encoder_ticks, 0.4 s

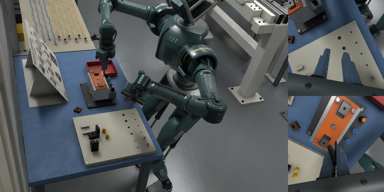R joints 103 19 -94 97 -78 89 -57, 427 -20 179, 0 0 -100, -71 -70 0, 5. L joints 103 75 -100 122 115 -69 -87, 369 220 156, 0 -48 -88, -77 56 -31, 24. Torso joints 412. Base. Camera 821 1250 1155, -34 -68 -65, -93 34 13
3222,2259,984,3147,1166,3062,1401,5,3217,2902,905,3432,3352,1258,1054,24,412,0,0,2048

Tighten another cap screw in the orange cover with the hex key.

3192,2217,1014,3115,1143,3083,824,0,3216,2902,905,3432,3351,1259,1053,24,413,0,0,2048
